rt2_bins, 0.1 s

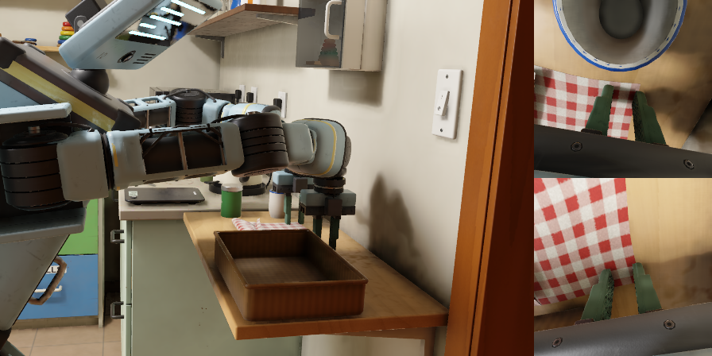R 616 22 13, 0 0 -100, 100 -2 0, 24. L 618 248 13, 1 0 -100, 100 -2 1, 24. Base. Camera 167 -1125 381, 26 95 -18, 97 -25 5

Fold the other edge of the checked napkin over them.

0 126 128 129 128 129 128 207 126 128 128 128 128 128 207 128 128 128
